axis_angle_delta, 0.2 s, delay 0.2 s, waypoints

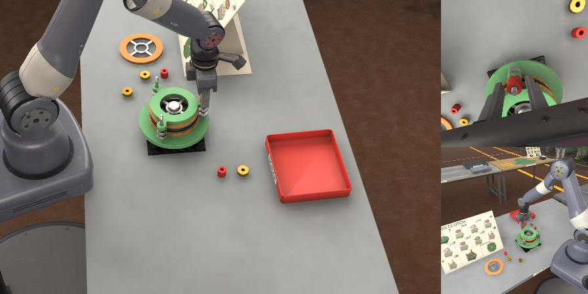R 491 7 925, 1 0 -100, -30 -95 0, 35. Base. Camera -95 -1137 2277, 31 56 -77, 90 -44 5

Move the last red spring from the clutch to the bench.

position: 0.0 0.0 0.0; rotation: -0.60 0.28 0.75 0.5; gripper: 0.0
base: 0.1 -0.1 0.0
